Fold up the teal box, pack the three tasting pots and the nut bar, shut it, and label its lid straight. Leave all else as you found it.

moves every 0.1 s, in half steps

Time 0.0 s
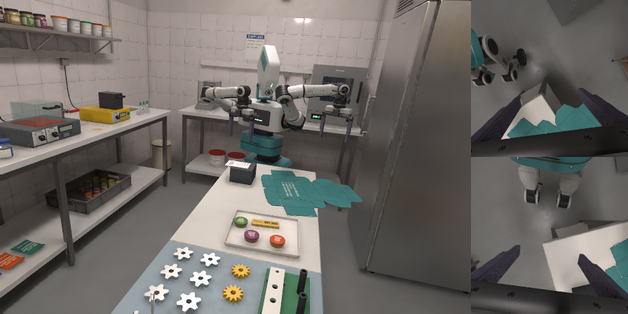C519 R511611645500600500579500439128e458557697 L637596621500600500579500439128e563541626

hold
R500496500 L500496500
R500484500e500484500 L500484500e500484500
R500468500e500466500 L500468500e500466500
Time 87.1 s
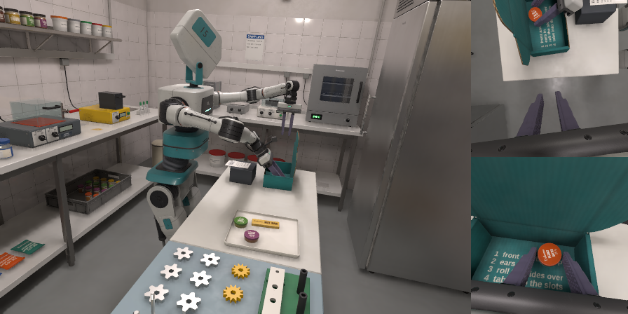C519 R567641567566574488482500402058e497566509 L575599635498600491401499517027e527554693

R500450500
R499402494500500502500
R485400473501500506500e478438468
R469428448500500510500e461448450
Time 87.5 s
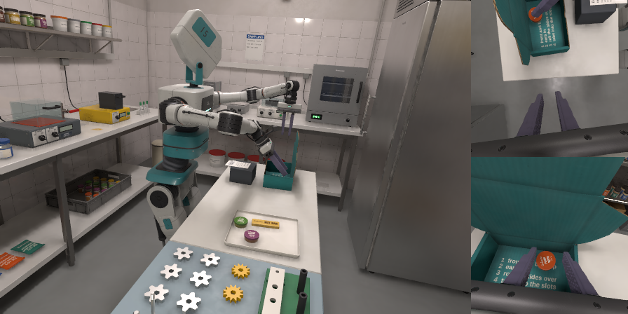C519 R566625565564576488482500402058e494557505 L575598635498600491401499517027e527554693

R456464420500500510500e439466428
R447492402501500512508
R444506394503500512500
R441508393503500512500
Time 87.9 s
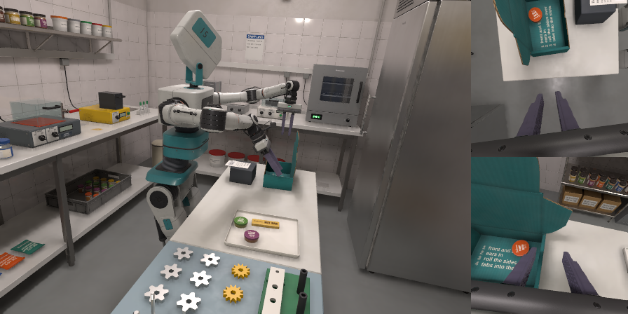C519 R554621545558581490482500402058e477553488 L575598635498600491401499517027e527554693

R441508393501500514500
R441508393501500514500e394502445
R441508393501500512500e393504456
R442506395501500512500
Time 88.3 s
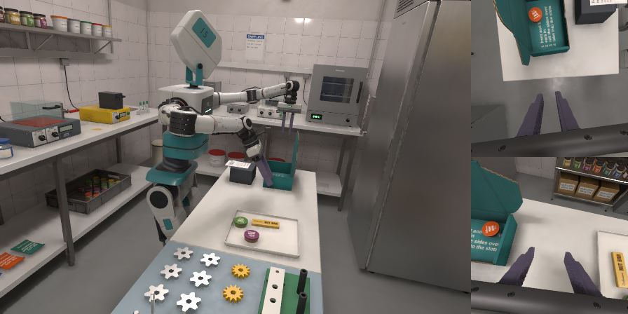C519 R541623522551586491483500402066e453555476 L575598635498600491401499517027e527554693

R442506395501500512500
R443506392501502512500
R443506392501500512500
R441506393501500514500
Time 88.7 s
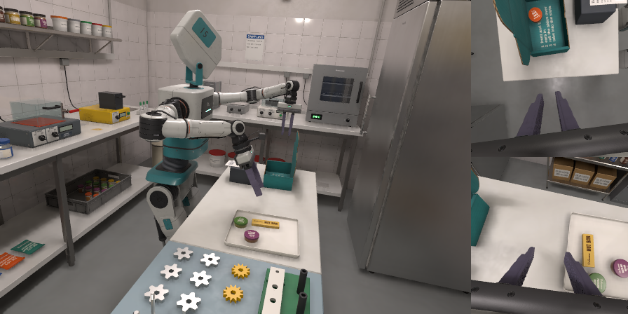C519 R528624499543590493483501402066e430559472 L575598635498600491401499517027e527554693

R441506393501500514500
R442508395501500512500
R447514402500500510500
R453520417500500510500
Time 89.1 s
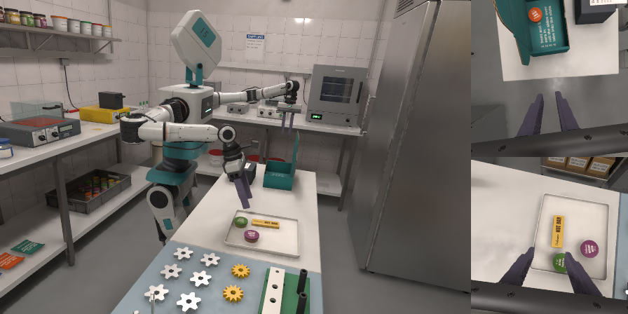C519 R515626476535594495483501402066e416562473 L575598635498600491401499517027e527554693

R471526447
R488528476499500502500
R497520495
hold
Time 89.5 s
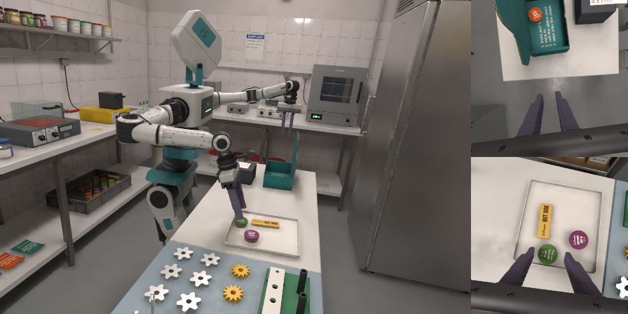C519 R511631469532595495483501401066e414563474 L575598635498600491401499517027e527554693

hold
R500500500
R500504500
R500524500
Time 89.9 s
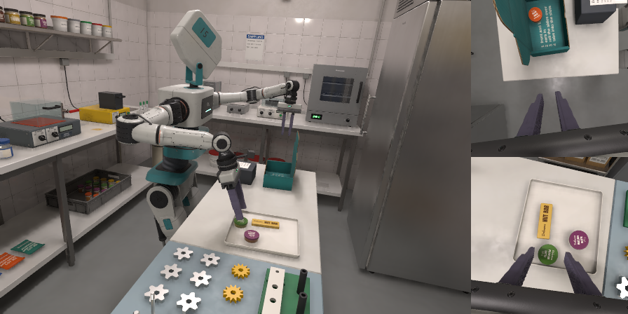C519 R511632469532595495483500402066e414563474 L575598635498600491401499517027e527554693

R500542502
R502544501
R500536502500500500483
R500522500
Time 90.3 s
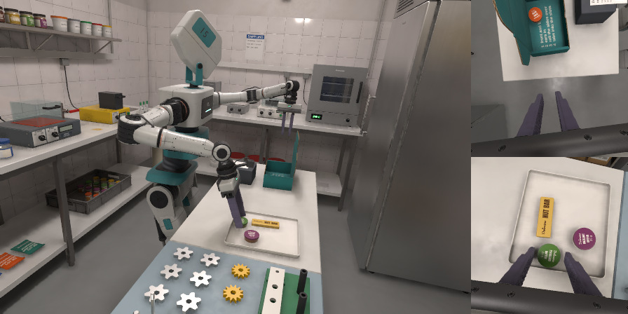C519 R511640469532595495483500402066e415563474 L575598635498600491401499517027e527554693

R500512500
hold
hold
hold
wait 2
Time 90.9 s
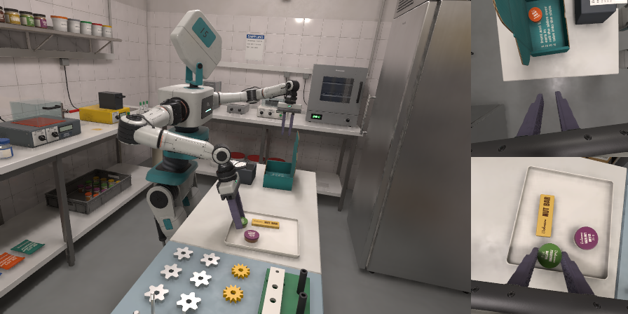C519 R511642469532595495483500402050e416563474 L575598635498600491401499517027e527554693

R508458517
R516420539
R528434573
R540468599
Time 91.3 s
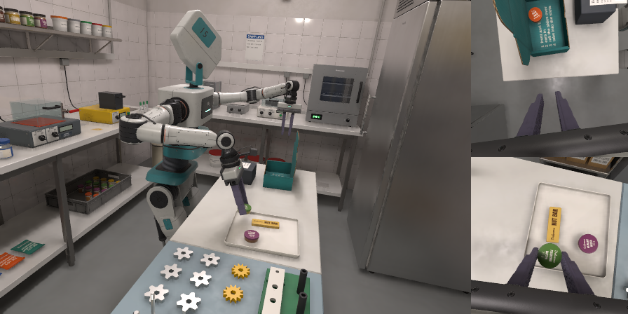C519 R514630478532594494483500402050e418562473 L574598635498600491401499517027e527554693

R545486610e577482494 Le500500498
R546488614e584476500
R546486614500500500500
R544486613
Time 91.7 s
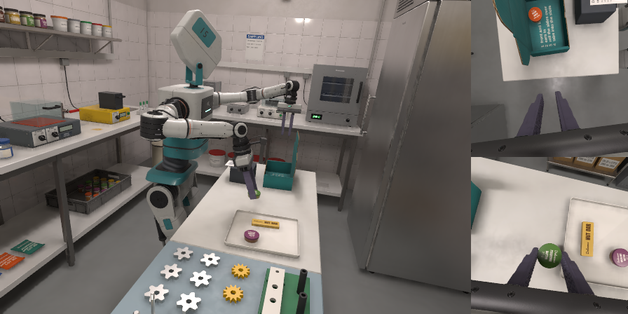C519 R525627502532595494483499402050e437558472 L574599635498600491401499517027e527555693

R544488613
R544488615e606474530
R544486615e609468544
R546484612
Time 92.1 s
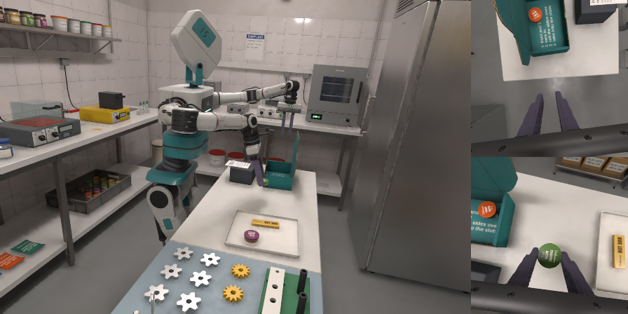C519 R535624527531595494482499402050e461552479 L575598635498600491401499517027e527555693

R546486612
R546488612502500500500
R544486613
R543490611e582486585
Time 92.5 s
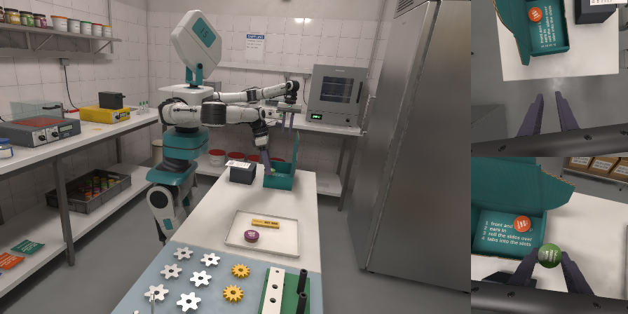C519 R545621552531595494482500402050e483548494 L575598635498600491401499517027e527555693

R538518596e569498580
R528552572
R515588537
R505604511
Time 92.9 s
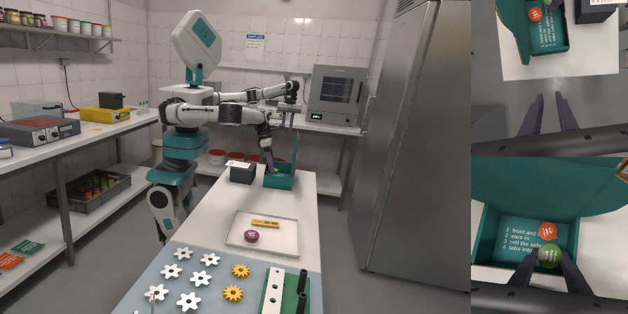C519 R552632568531595494482499402050e495552507 L575599635498600491401499517027e527555693

R500576500
R500532498501500498508
R500506498
R500502498500500500500
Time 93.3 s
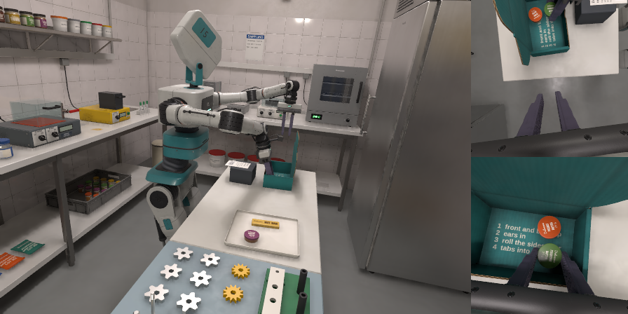C519 R552642568532595494482500402050e496558508 L575598635498600491401499517027e527555693

hold
hold
hold
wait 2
R500448500
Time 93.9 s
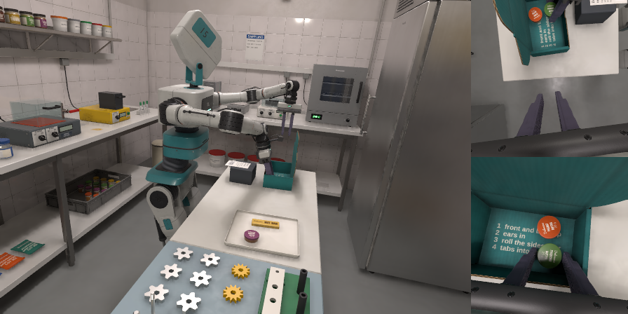C519 R552642567532595494482500402058e496558508 L575598635498600491401499517027e527555693

R499400496
R494396475501500504500e476442477
R489422445500500510492
R485460413501498512500
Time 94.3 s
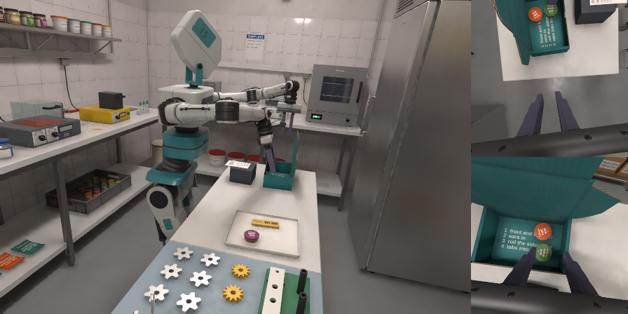C519 R551622562529596495482500402058e491547503 L575599635498600491401499517027e527555693

R480494392501498512500
R478510382501498512500
R477510380500498510500
R479510380500498510500
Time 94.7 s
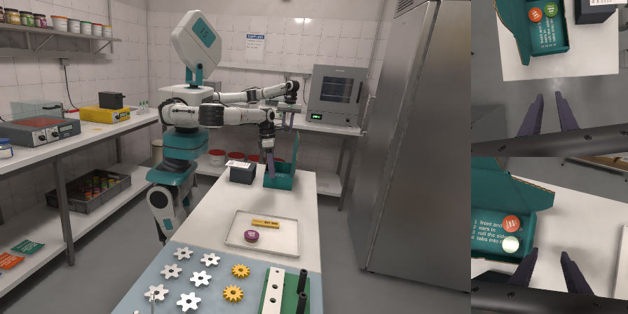C519 R546622537521598496484500401050e477550488 L575598635498600491401499517027e527555693

R479508380501498512500e440510457
R478508382501500512500e446508466
R480508381500500510500e450510471
R479510380501498512500e460508479
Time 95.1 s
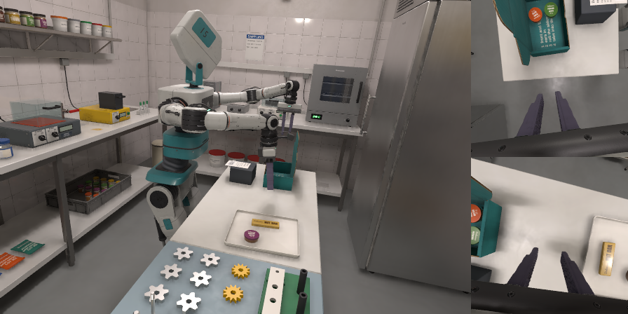C519 R541624511513599498485500401050e464553480 L575599635498600491401499517027e527555693

R477508380501498512500
R478508382500498510500
R478510384500498510500
R482514389498498511500
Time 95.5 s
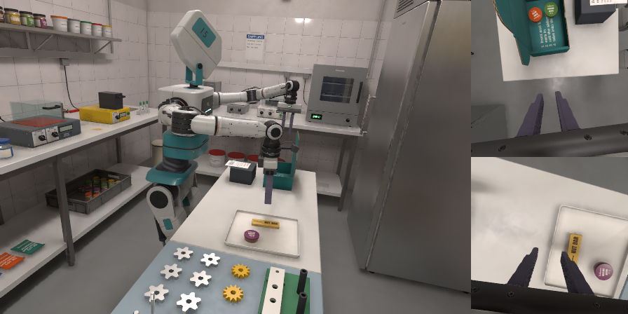C519 R535626485504600500486501401050e457555477 L575598635498600491401499517027e527555693

R483520405498498511500
R490528441
R496530474
R500520492
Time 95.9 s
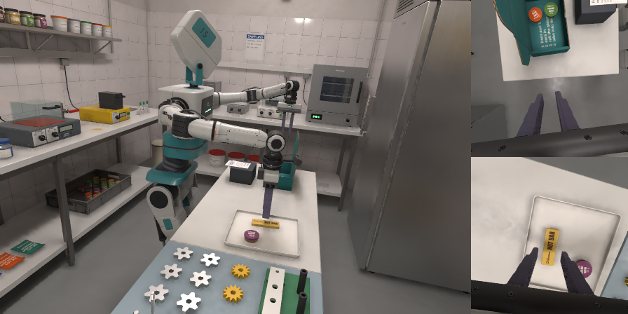C519 R532631471499600500487500401050e458557477 L575598635498600491401499517027e527555693

hold
R500500502
hold
R500504502
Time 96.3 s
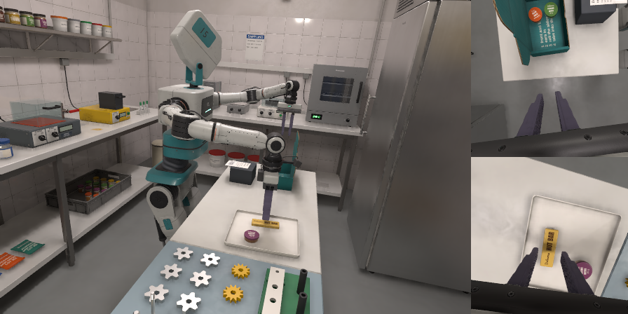C519 R532632471500600500487500401050e458557477 L575598635498600491401499517027e527555693

R504524501
R508544500
R506546501
R502536500500500500482
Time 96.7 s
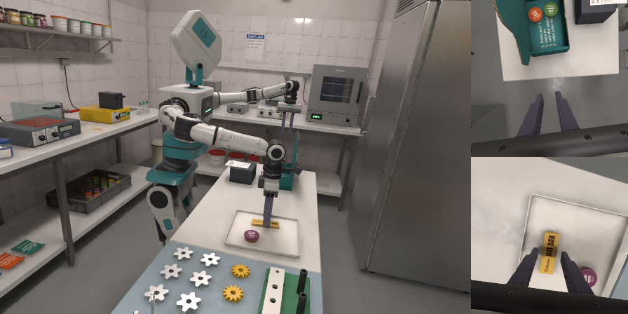C519 R533640471499600500487500401050e460560478 L575599635498600491401499517027e527555693

R500522500
R500510500
R500504500e500494502
hold
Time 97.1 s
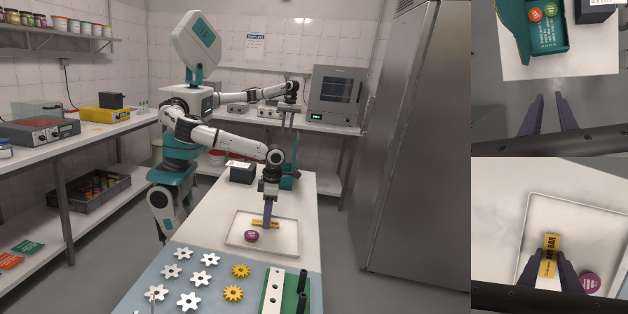C519 R533642471500600500487500401034e460560478 L574598635498600491401499517027e527555693

hold
hold
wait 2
R499448504500492500500
R497400515500480500500
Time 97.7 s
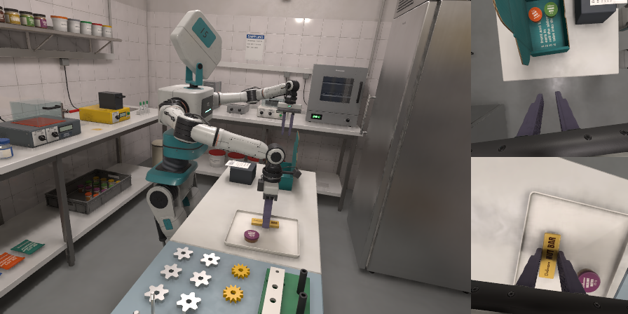C519 R533639471499600500490500401034e460559478 L575599635498600491401499517027e527555693

R496400552500470500500
R489434591500462500500
R486468614500458500500
R486488623502458501500e512490505
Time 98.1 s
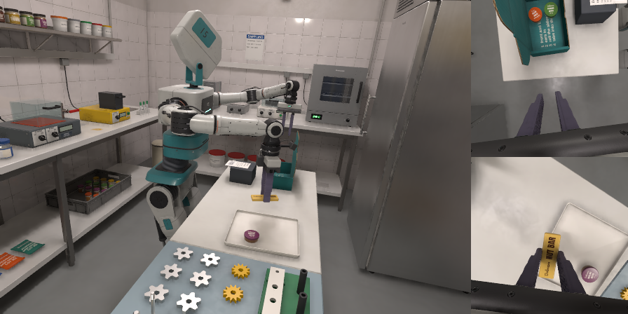C519 R532623488500600499516499401034e457554477 L575598635498600491401499517027e527555693

R488496628502458501500e523486511
R490498630500458502500
R494496629500460502500
R502496629502460501500
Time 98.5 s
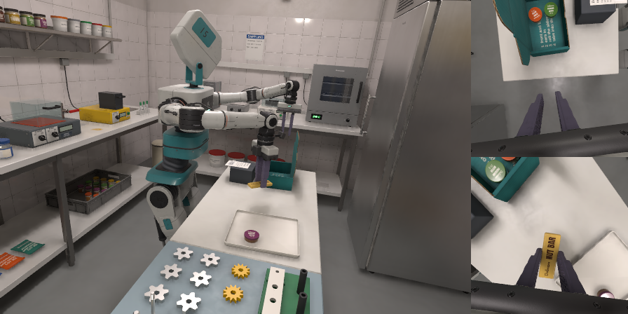C519 R530622516500600499546499411034e465551481 L575598635498600491401499517027e527555693

R513498629502458500500
R520498627502458500500e575486554
R530496624502458501500
R540496622502458500500
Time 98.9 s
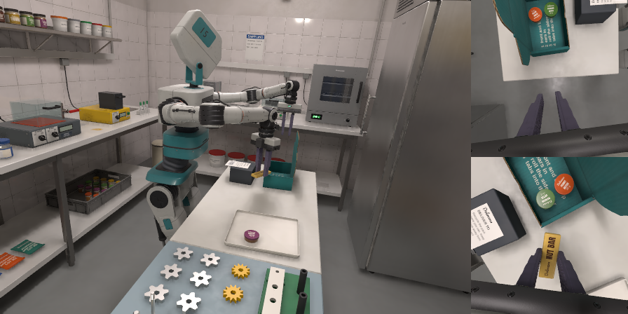C519 R534622540500600499569500428034e481549492 L575598635498600491401499517027e527554693

R545498619502458500500
R551496617502460500500
R555496616502460500500
R556500614501458498500
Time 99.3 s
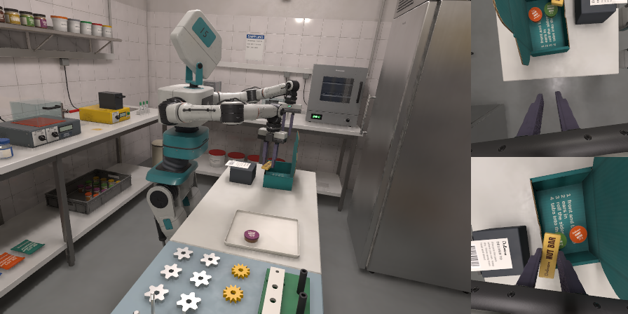C519 R546621570499600500590501456034e498550513 L575598635498600491401499517027e527555693

R552526603501458498500
R543556586501462498500
R527590551501476498500
R512608516
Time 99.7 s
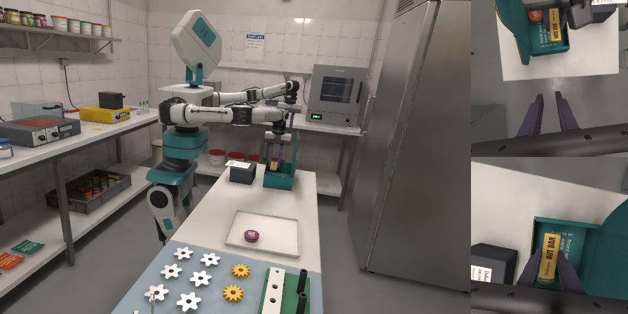C519 R555632588499600500598501482034e506557532 L575599635498600491401499517027e527555693

R504578499
R501534498500500498508
hold
R500502498
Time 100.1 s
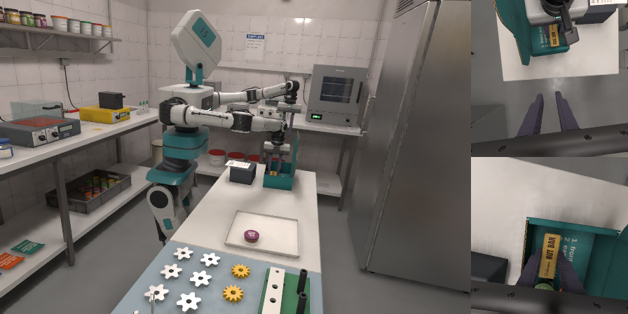C519 R556643588500600500598500482034e506563533 L575598635498600491401499517027e527555693

hold
hold
hold
R500446500e500466498
